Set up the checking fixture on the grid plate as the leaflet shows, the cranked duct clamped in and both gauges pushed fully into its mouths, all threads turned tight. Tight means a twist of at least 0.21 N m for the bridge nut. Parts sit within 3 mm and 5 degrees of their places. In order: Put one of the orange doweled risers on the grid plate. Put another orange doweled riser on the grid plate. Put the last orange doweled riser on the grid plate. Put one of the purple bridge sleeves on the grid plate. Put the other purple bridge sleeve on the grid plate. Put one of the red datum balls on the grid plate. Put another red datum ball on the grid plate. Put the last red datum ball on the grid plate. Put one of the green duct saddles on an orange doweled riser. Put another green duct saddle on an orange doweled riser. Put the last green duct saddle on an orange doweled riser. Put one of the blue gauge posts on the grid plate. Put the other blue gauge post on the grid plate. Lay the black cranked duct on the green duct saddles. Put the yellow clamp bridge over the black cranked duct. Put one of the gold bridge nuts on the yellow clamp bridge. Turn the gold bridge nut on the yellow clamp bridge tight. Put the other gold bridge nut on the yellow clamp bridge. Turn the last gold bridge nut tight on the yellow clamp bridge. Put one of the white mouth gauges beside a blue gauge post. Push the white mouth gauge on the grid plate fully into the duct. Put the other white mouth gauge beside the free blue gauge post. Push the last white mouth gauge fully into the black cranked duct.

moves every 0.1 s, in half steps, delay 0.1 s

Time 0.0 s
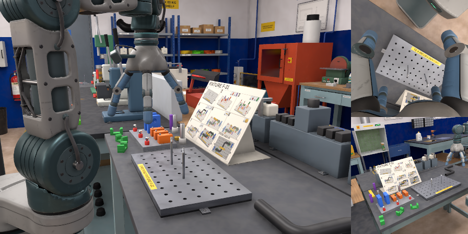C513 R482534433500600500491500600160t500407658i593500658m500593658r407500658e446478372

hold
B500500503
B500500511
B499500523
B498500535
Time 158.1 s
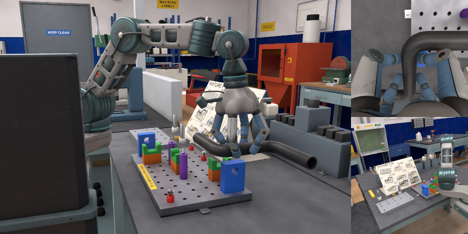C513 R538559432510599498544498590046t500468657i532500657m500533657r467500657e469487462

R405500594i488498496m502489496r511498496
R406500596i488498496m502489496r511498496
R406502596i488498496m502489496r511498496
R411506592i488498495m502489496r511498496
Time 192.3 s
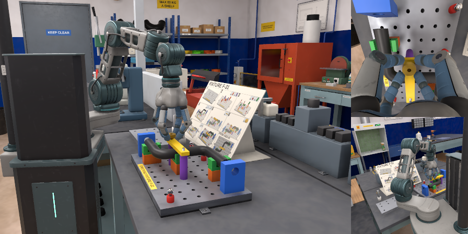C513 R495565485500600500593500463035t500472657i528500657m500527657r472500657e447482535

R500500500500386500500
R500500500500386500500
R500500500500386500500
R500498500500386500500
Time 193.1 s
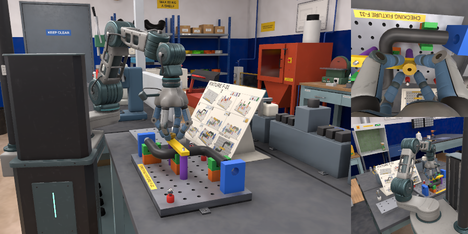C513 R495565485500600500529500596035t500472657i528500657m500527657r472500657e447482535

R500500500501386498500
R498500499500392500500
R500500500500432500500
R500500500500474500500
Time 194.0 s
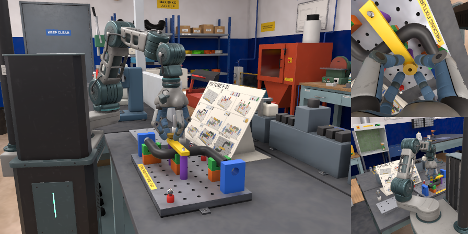C513 R495566485500600500449500586035t500473657i528500657m500527657r472500657e447482535

Rt500504500m500496500r504500500
R500500500500508500500t500504500i495500500m500501500r504500500
R500500500500546500500t500504500i500500499m500502500r499500500
R500500500500588500500t500505500i501500500
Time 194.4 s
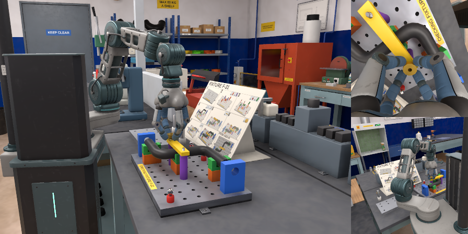C513 R495566485500600500454500589026t500478657i523500658m500523657r479500658e447482535

R500500500500610500500t500503498i492500497m500492497r507500497
R499500502500614500500t500507496i483500493m500484493r516500493
R499500502499614502500t500511493i478500489m500478489r521500489e499508502
R499500502499614502500i480500490m500480490r519500490
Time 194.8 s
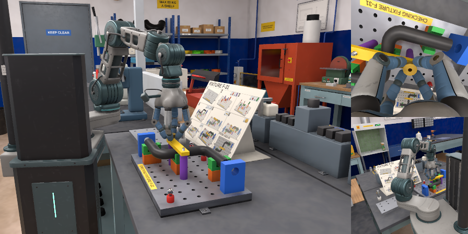C513 R495566485500600500530500595023t500479657i522500657m500522657r480500657e447481535

R499498502500614500500m500481491
R499498502500614500500m500482491
R499498502500614500500
R499498502500614500500
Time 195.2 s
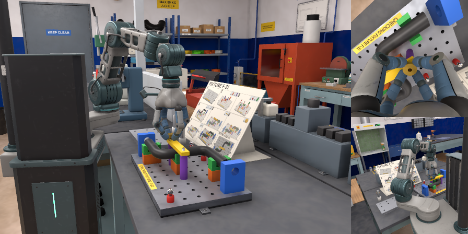C513 R495566485500600500591500542022t500479656i522500657m500521657r480500657e446482535

R501498503500614500500
R501498503500614500500
R501498503500614500500
R501498503500614500500
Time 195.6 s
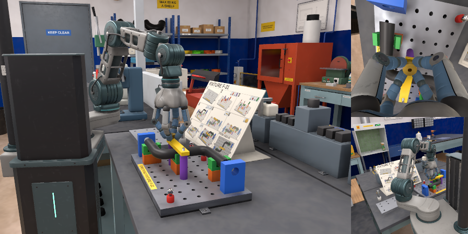C513 R495566485500600500592500462022t500479656i522500657m500521657r480500657e446482535

R504498501500614500500
R504498501500614500500
R504498501500614500500
R504498501500614500500
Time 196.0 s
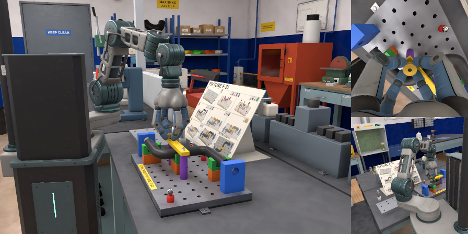C513 R495566485500600500534500406022t500479656i522500657m500521657r480500657e447481535

R504498501500614500500
R504498501500614500500
R504498499498614499500
R503498499498614499500
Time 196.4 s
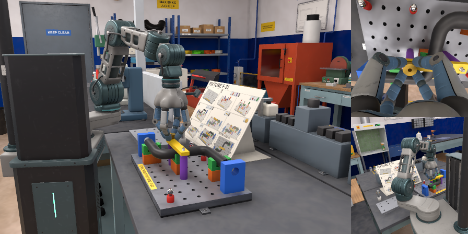C513 R495566485499600500454500411022t500480656i522500657m500522657r480500657e447481535

R499498496498616499500t500507497m501479489r519499490
R501500498500480500500t500503499i479500489m501472486
R499500502m501476487
Rm501477488
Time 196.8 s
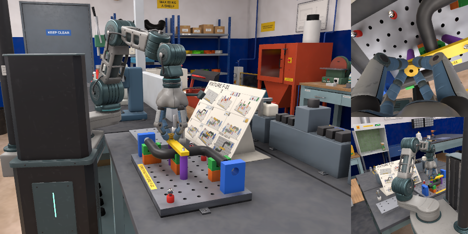C513 R496566486500600500432500426022t500483654i522500657m500524658r481500657e447481535

Rm501477488
Ri480501489m502477488r519501490
Rt500503499i485501493m501482492r514501493
Rt500501500i495500498m500494498r505500498
Rt500499500i501500500m500501500r499500500
Rt500497500i503500500m500503500r497500500
Rt500496500i504500500m500504500r496500500
hold
